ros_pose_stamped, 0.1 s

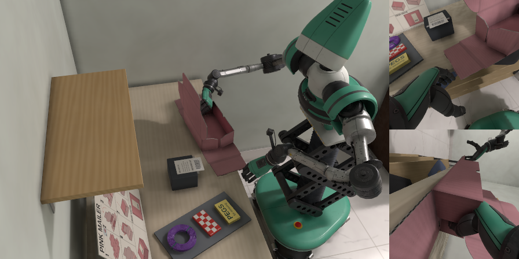R 570 -242 39, 82 21 -53, -22 98 4, 0, tips 16 40 124, 22 54 126, 4 52 125, -12 52 121, -28 50 109. L 383 147 1, -16 -36 -92, -98 -4 19, 73, tips 15 -3 125, 21 -91 125, 4 -91 125, -12 -91 122, -27 -89 109. Base. Camera 884 1207 1285, -16 -72 -67, -98 21 0
right_pose: {position: {x: 0.5701, y: -0.2423, z: 0.0389}, orientation: {x: -0.087, y: 0.870, z: 0.070, w: 0.481}}
right_gripper: {position: 0.0000}
right_thumb: {thumb_x: 0.0164, thumb_y: 0.0398, thumb_z: 0.1235}
right_index: {index_x: 0.0216, index_y: 0.0537, index_z: 0.1261}
right_middle: {middle_x: 0.0038, middle_y: 0.0519, middle_z: 0.1247}
right_ring: {ring_x: -0.0123, ring_y: 0.0516, ring_z: 0.1211}
right_little: {little_x: -0.0276, little_y: 0.0499, little_z: 0.1087}
left_pose: {position: {x: 0.3833, y: 0.1466, z: 0.0015}, orientation: {x: 0.718, y: -0.667, z: 0.063, w: 0.189}}
left_gripper: {position: 0.0731}
left_thumb: {thumb_x: 0.0151, thumb_y: -0.0028, thumb_z: 0.1246}
left_index: {index_x: 0.0213, index_y: -0.0909, index_z: 0.1255}
left_middle: {middle_x: 0.0042, middle_y: -0.0909, middle_z: 0.1252}
left_ring: {ring_x: -0.0123, ring_y: -0.0912, ring_z: 0.1218}
left_little: {little_x: -0.0267, little_y: -0.0895, little_z: 0.1090}
base: {forward: 0.0000, left: 0.0000, turn_left: 0.000}

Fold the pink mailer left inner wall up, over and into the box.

right_pose: {position: {x: 0.5722, y: -0.2417, z: 0.0289}, orientation: {x: -0.089, y: 0.863, z: 0.075, w: 0.491}}
right_thumb: {thumb_x: 0.0173, thumb_y: 0.0547, thumb_z: 0.1178}
right_index: {index_x: 0.0203, index_y: 0.0424, index_z: 0.1219}
right_middle: {middle_x: 0.0047, middle_y: 0.0492, middle_z: 0.1231}
right_ring: {ring_x: -0.0121, ring_y: 0.0518, ring_z: 0.1205}
right_little: {little_x: -0.0275, little_y: 0.0500, little_z: 0.1087}
left_pose: {position: {x: 0.3863, y: 0.1302, z: -0.0038}, orientation: {x: 0.719, y: -0.666, z: 0.063, w: 0.189}}
left_gripper: {position: 0.0733}
left_thumb: {thumb_x: 0.0152, thumb_y: -0.0033, thumb_z: 0.1248}
left_index: {index_x: 0.0211, index_y: -0.0911, index_z: 0.1254}
left_middle: {middle_x: 0.0040, middle_y: -0.0903, middle_z: 0.1254}
left_ring: {ring_x: -0.0122, ring_y: -0.0913, ring_z: 0.1218}
left_little: {little_x: -0.0275, little_y: -0.0931, little_z: 0.1077}
base: {forward: 0.0001, left: -0.0001, turn_left: 0.000}
